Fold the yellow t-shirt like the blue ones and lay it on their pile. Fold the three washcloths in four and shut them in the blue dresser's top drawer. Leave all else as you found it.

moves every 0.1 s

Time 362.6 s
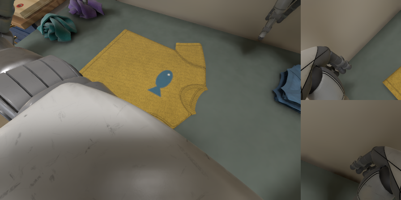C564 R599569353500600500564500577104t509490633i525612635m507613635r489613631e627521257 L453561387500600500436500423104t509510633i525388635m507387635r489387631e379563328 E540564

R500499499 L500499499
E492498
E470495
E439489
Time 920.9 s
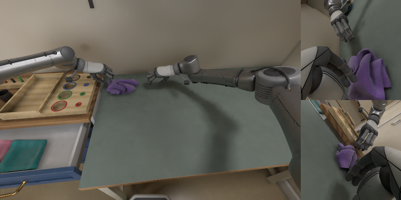C546 R506620400461587530408464487039t514523634i525578636m507578635r489578631e598563324 L436613398514593535402519489032t515473634i525425635m507425635r488425631e370551302 E500546

R480502506500498505500 L501501514500512505500
R481502505500498504500 L502501514500512505500
R481500505500498504500 L501501514500512505500
R481501505500498504500 L501502513500512506500
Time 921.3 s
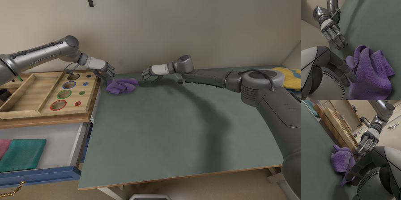C546 R498619403455584529411457484039t514523634i525578636m507578635r489578631e589568326 L436613404514593533401512507032t515473634i525425635m507425635r488425631e379553310 E500546

R481501506500498505500 L502502514500512506500
R481501506500498505500 L502502514500512505500
R481501505500498504500 L501502514499512505500
R480501505500498504500e465509502 L501502514499512506500
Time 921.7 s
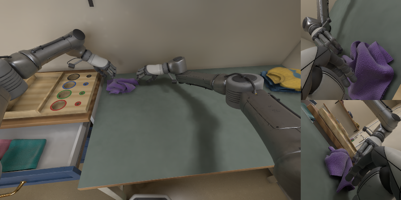C546 R489620406448581526415452481039t514523634i525578636m507578635r489578631e578572328 L436614411513595530404505526032t515473634i525425635m507425635r488425631e393555320 E500546

R484500504500499503500 L502501510500510505500
hold
L501499498500501502500
R501498498
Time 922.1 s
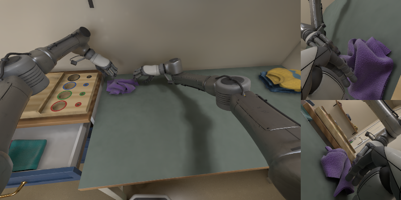C546 R484622407446580526416449480039t514523634i525578636m507578635r489578631e572575328 L436616413512595528406501535032t515473634i525425635m507425635r488425631e404555325 E500546

hold
R501499498500500501500
R501499498
hold
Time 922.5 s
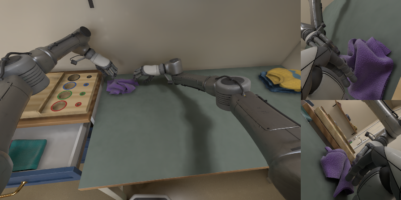C546 R484621407445580526416449480039t514523634i525578636m507578635r489578631e572575328 L436616413511595528406501534032t515473634i525425635m507425635r488425631e404555325 E500546

hold
hold
L501498496
hold
hold
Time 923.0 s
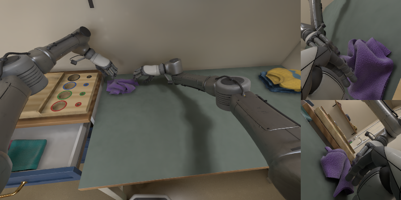C546 R484621407445580526416449480039t514523634i525578636m507578635r489578631e572575328 L436616413511595528406501534032t515473634i525425635m507425635r488425631e403555325 E500546

hold
R498500498500498501500 L501502498
R495501497499496503500 L502505498
R493502497498496504500 L502508498
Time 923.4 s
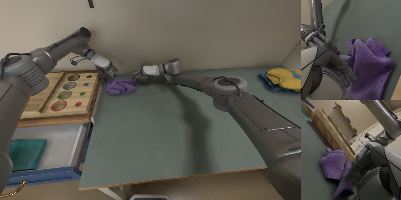C546 R483622407443579523418447478039t514523634i525578636m507578635r489578631e568576328 L436617413511595528406501534032t515473634i525425635m507425635r488425631e404555325 E500546

R493502498498496504500 L501508497501500500500
R493501498499497503500 L501507497
R493500496499498502500 L501507497
R494500496 L501507498
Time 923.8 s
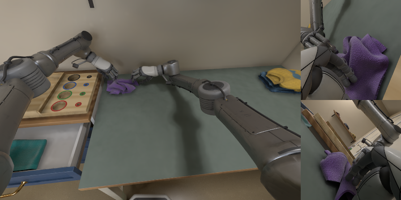C546 R480623407438576519422442476039t514523634i525578636m507578635r489578631e557580327 L437621413511595529406501534032t515473634i525425635m507425635r488425631e404558325 E500546

R494500496 L502507498
R494501496500500500500e478506496 L502507497
R495500496e478506495 L501506497
R497498496501500500500e485505496 L500503497
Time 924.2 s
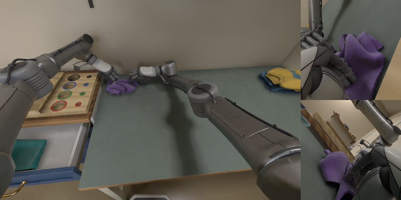C546 R477624407438576518422442476038t514524634i525578636m507578635r489578631e548582326 L437624413511595529406501535032t515473634i525425635m507425635r488425631e405560325 E500546

hold
L501499498
R502498494
hold
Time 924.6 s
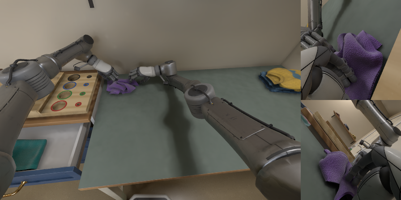C546 R476624408438576519422442475038t514524634i525578636m507578635r489578631e547582326 L436625413511595529406501534032t515473634i525425635m507425635r488425631e406560326 E500546

hold
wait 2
Rt500503500i500496499m500497500r500497500
Rt500508499i500494499m500498500r500494500
Rt502521495i499487497m499494498r500494500
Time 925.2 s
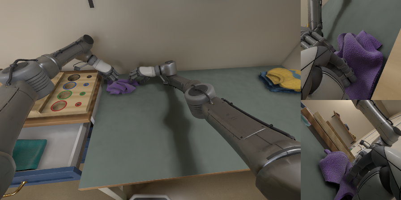C546 R476624407438576518422442475032t515527634i525575635m507576635r489575631e547583326 L436625413511595529406501534032t515473634i525425635m507425635r488425631e406560326 E500546

Rt503531489i498482495m499491497r500495500
Rt499495502i500502501m500500501r500499500
Rt497486505i501508503
Rt498496502i500500501m500500501r500497500
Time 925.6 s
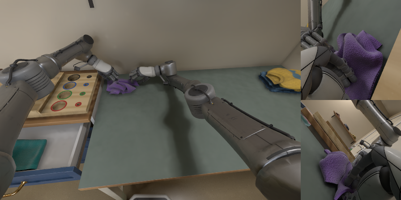C546 R476624407438576518422442475021t516535633i524570635m506573635r489572631e547583326 L437625413511595529406501534032t515473634i525425635m507425635r488425631e406560326 E500546

Rt499495501i501502501m500499500r500501500
Rt500499500i501499500m500497500r500498500
Rt499499501i500501500m500501500r500497500
Rt501511497i499494498m500498499r500495500
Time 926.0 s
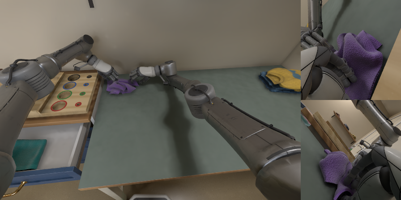C546 R476624407438576518422442475021t516533634i525569635m506571635r489569631e547583326 L436625413511595529406501534032t515473634i525425635m507425635r488425631e406560326 E500546

Rt500501500i500497500m500497500r500498500
Rt500499501i500498501m500496501r500499500
Rm500496501
Rt500509498i499496499m500498499r500497500
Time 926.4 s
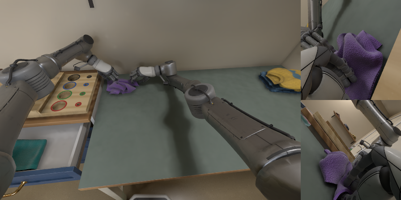C546 R476624407438576518422442475016t516535634i525566636m506567636r489567631e547583326 L436625413511595529406501534032t515473634i525425635m507425635r488425631e406560326 E500546

Rt503524491i499487495m500493497r500495500
Rt504535483i498480491m500490495r500495500
Rt503529485
Rt503527486i497483493
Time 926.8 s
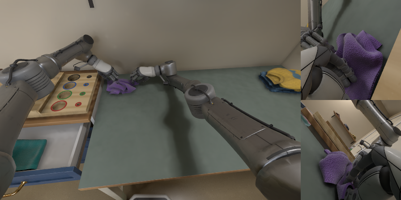C546 R476624407438576518422442475000t518547631i526562634m507561633r489561631e547583326 L437625413511595529406501534032t515473634i525425635m507425635r488425631e406560326 E500546

Rt503526486i496482493m499494498r500499500
Rt503526486i496481492r500498500
Rt503527486i497480492m500493498
Rt503527485i497479491m500493497
Rt503527485r500499500
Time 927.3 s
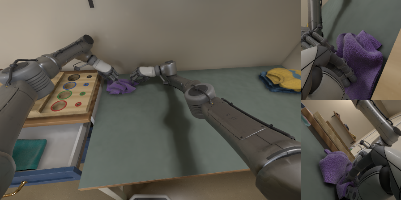C546 R476624407438576518422442475000t519549631i526562635m506561633r489559631e547583326 L437625413511595529406501534032t515473634i525425635m507425635r488425631e406560326 E500546

Rt503527485m500492497r500498500
Rt503527485
Rt503527485i495479491
Rt503527485
Rt503527485
Rt503528485m499491497
Rt503528485i496478491
Rt503528484m499491496r500499500
Rt503529484i496477490
Rt503529484m500491496
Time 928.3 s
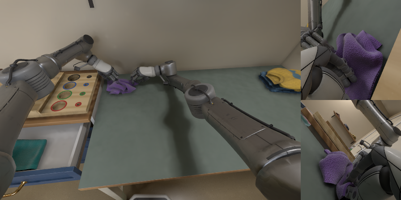C546 R476624407438576518422442475000t518549631i523562636m506560634r489557631e547583326 L437625413511595529406501534032t515473634i525425635m507425635r488425631e406560326 E500546

Rt503529484r500499500 L502499497
Rt503529484 L502500498
Rt503529484 L501500498
Rt503529484
